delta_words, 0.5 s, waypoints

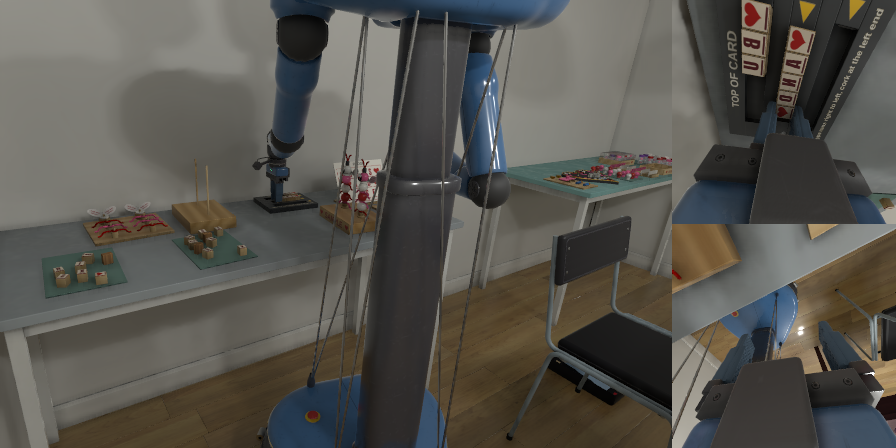R 280 419 1319, 0 100 0, 94 0 34, 94. L -198 479 1595, 0 100 0, 53 0 -85, 23. Base. Camera 512, 2 34 94, 100 -6 0

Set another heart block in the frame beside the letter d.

R right 0 L up 1 open 15 B500500500
